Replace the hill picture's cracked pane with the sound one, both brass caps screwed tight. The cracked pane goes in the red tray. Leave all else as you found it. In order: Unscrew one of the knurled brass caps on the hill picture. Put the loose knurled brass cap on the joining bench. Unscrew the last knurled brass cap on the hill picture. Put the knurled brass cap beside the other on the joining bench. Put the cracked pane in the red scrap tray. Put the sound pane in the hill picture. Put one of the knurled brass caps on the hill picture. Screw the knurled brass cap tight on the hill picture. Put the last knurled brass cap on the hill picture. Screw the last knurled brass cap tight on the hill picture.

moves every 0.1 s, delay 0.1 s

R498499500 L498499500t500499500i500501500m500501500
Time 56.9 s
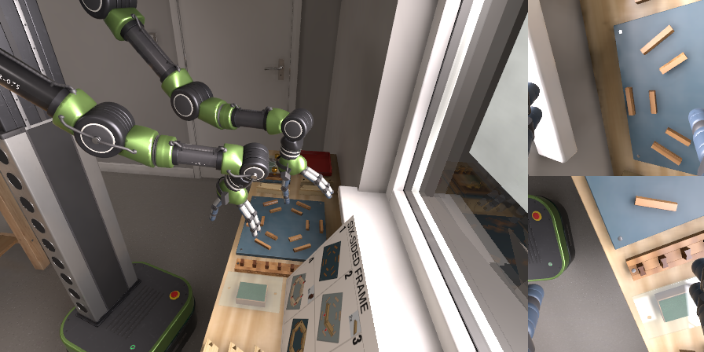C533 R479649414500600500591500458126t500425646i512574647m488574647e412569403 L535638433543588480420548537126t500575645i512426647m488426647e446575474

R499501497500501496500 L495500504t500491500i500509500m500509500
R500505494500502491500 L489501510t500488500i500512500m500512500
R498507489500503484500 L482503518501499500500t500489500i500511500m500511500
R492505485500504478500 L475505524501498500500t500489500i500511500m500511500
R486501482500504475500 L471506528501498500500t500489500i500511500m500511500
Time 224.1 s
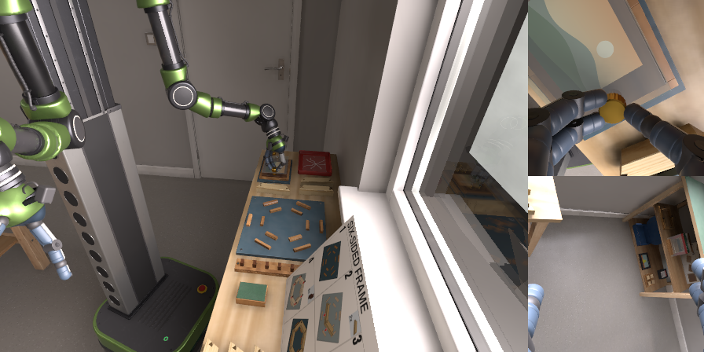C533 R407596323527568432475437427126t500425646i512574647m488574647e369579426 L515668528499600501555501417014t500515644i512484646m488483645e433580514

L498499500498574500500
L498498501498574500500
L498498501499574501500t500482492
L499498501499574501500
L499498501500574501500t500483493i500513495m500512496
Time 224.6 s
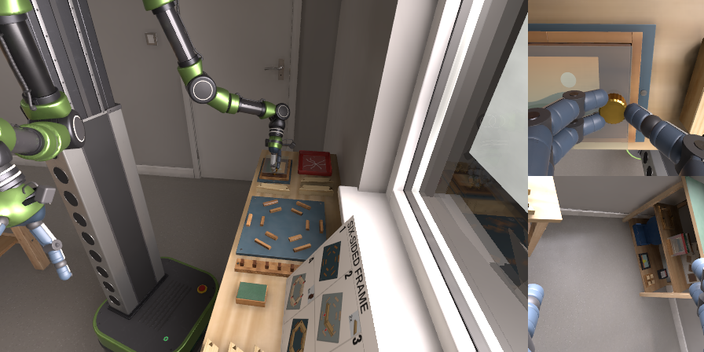C533 R407596323527568432475437427126t500425646i512574647m488574647e369579426 L515668528500600501457501410014t500516644i512485646m488484645e449576518

L499498501500574501500
L499499502500574501500
L499499502500574501500
L500499502501574501500
L500499502501574501500t500484493i500512495m500510496
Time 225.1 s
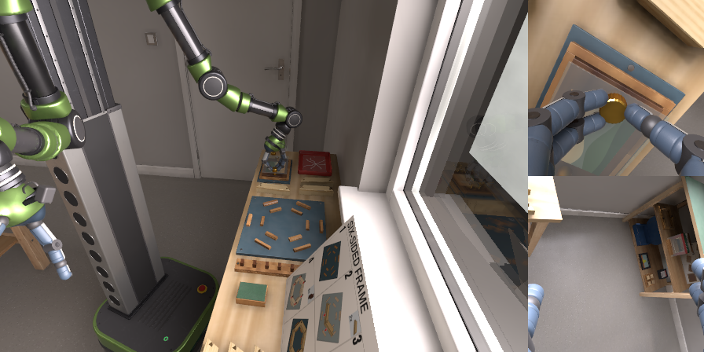C533 R407596323527568432475437427126t500425646i512574647m488574647e369579426 L514668528501600500402501480014t500516644i512485646m488484645e456573516

L500499502501575501500t500485494i500512496
L501499501501575500500i500511496
L501499501501575500500
L501499501501575500500
L501499501501575499500
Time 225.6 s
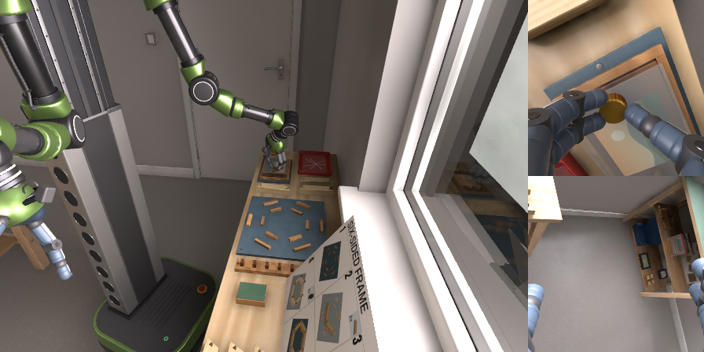C533 R407596323527568432475437427126t500425646i512574647m488574647e369579426 L515668529500600499441501580015t500516644i512484646m488484645e445577510

L501499500501575499500
L501499500501574499500
L501499500502567499500
L500499500501559498500
L500499499501552498500
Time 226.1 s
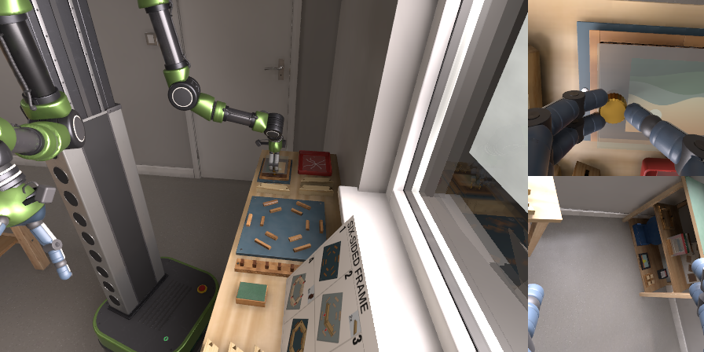C533 R407596323527568432475437427126t500425646i512574647m488574647e369579426 L515668529499600500536501593015t500516644i512484646m488484645e428581509

L500499499500549498500
L499499500500548499500
L499499500500547499500i500513495m500509497
L499499501500534498500
L499499501500520498500
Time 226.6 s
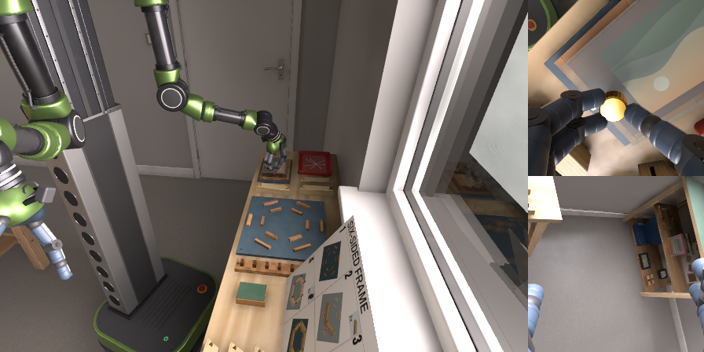C533 R407596323527568432475437427126t500425646i512574647m488574647e369579426 L516668528499600500587501550014t500516644i512482646m488486645e421581509

Li500516494m500507498
hold
hold
Lt500487495m500505498
Li500516494
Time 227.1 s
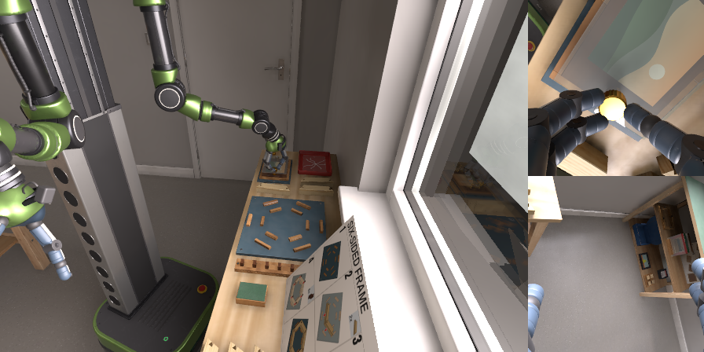C533 R407596323527568432475437427126t500425646i512574647m488574647e369579426 L516668528501600500592499540015t500516644i512481646m488486645e420581509

Lt500493497i500509497m500503499
L498499502500499500500t500499500i500501500m500501500
Lt500501500i500499500m500499500
Lt500503500i500498500m500497500
L499496502t500503500i500497500m500496500
L499489501t500508500i500493500m500492500
L499483506500497500500t500511501i500492500m500487501
L499481516500490500500
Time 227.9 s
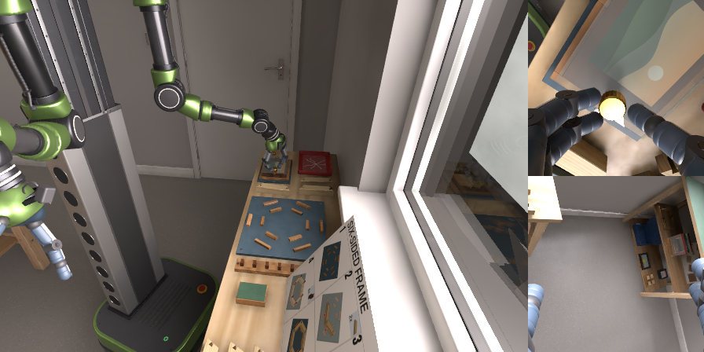C533 R407596323527568432475437427126t500425646i512574647m488574647e369579426 L516667529501600500592499540024t500520645i512477647m488481646e419581509

L498484529500481500500m500493501
L498489540500471500500t500503500m500498500
L499493546500464500500
L499496548500459500500
L499498548501456500500
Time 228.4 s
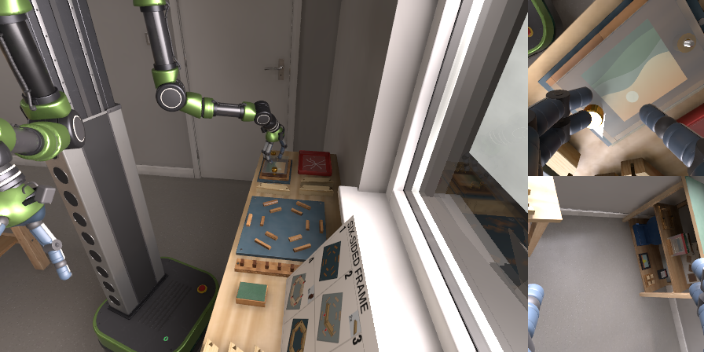C533 R407596323527568432475437427126t500425646i512574647m488574647e369579426 L515661542501600499573500568042t500530645i512471647m488471646e423581510

L499499547501454500500
L498500546501453501500
L498500545501453501500
L498500546501454501500
L499499547501455500500
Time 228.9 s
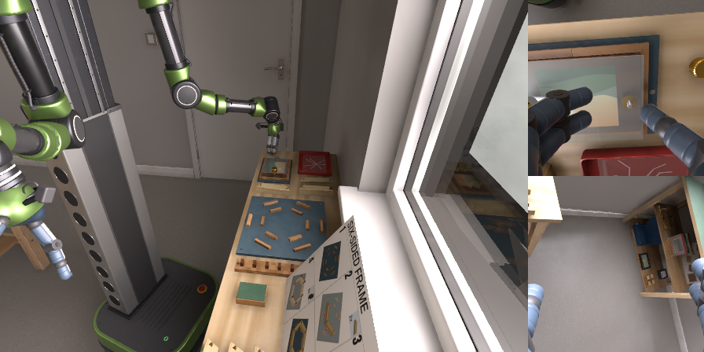C533 R407596323527568432475437427126t500425646i512574647m488574647e369579426 L515661560501600500518500598042t500530645i512471647m488471646e436579515

L499499548501457500500
L498499547501461501500
L498499544501467501500
L498499537500475501500
L498499527500484500500
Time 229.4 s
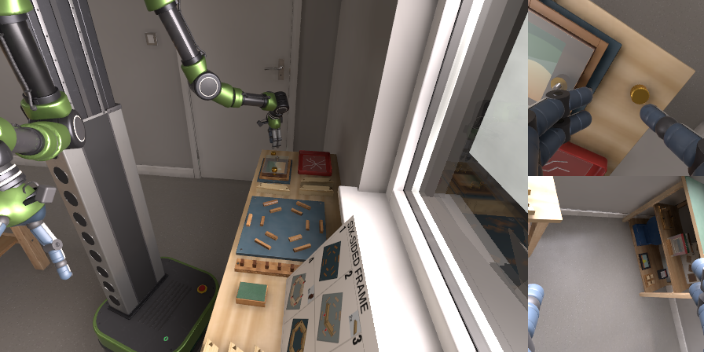C533 R407596323527568432475437427126t500425646i512574647m488574647e369579426 L516662579500600501463500593042t500530645i512471647m488471646e452574526

L498499515500491500500
hold
L499498502
hold
hold
